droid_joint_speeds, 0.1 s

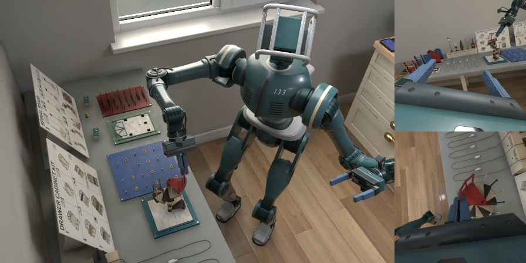R joints 89 35 -75 90 -89 70 -3, 562 -68 253, 31 47 -82, 84 -54 1, 3. L joints -17 29 69 122 112 -79 114, 319 435 287, 86 -51 -7, -49 -77 -41, 110. Torso joints 373. Base. Camera 1294 454 1411, -58 -38 -73, -58 82 4

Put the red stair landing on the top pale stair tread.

[0.00, 0.00, 0.00, 0.00, 0.00, 0.00, 0.00, 0.83, 0.00, 0.00, 0.00, 0.00, 0.00, 0.00, 0.00, 0.00, 0.000, 0.000, 0.000, 0.00]
